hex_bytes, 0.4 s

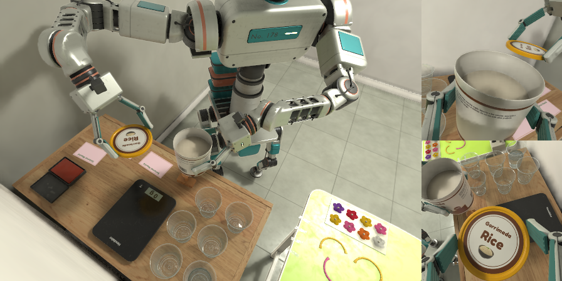R -199 517 411, 47 82 -33, -57 0 -82, 117. L -39 572 401, -88 27 -39, -40 0 92, 101. Camera 752, 3 78 63, 100 -4 0

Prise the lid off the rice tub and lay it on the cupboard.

3EC9C696E70A80696137A8008028017FF800800530
